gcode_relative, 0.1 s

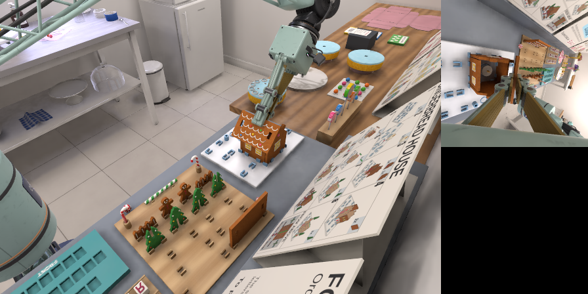R 685 -535 1042, -71 -1 -71, -71 -1 71, 7. Base. Camera 178 -880 1494, 52 53 -67, 67 -74 -6

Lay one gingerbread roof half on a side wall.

G91 G1 X1.5 Y0.0 Z-1.5 A0.0 B0.0 C0.0 S7.8
